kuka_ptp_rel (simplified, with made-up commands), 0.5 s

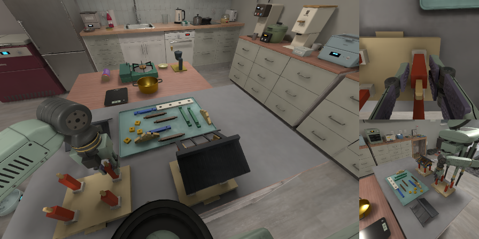R joints -99 101 70 136 67 96 -40, 495 145 902, -1 0 -100, 0 -100 0, 31. Torso joints 599. Base. Camera 234 -25 1332, 68 -21 -70, -30 -95 0

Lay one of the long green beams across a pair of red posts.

PTP_REL {A1 0.21, A2 1.54, A3 -3.12, A4 -1.76, A5 -3.17, A6 1.57, A7 0.38}
GRIP(31.1)
